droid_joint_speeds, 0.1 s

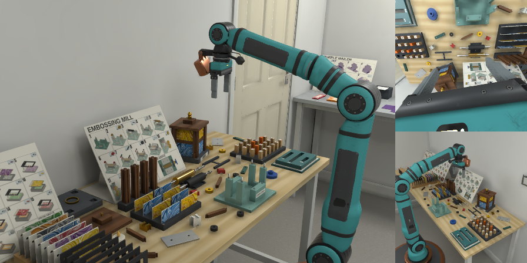R joints 8 -8 83 0 104 -7, 543 -69 369, 0 0 -100, 3 100 0, 110. Base. Camera -58 1509 756, 38 -87 -31, -91 -41 2

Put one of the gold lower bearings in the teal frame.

[0.35, 0.12, 0.12, 0.14, -0.27, 0.91, 0.00, 0.000, 0.000, 0.00]
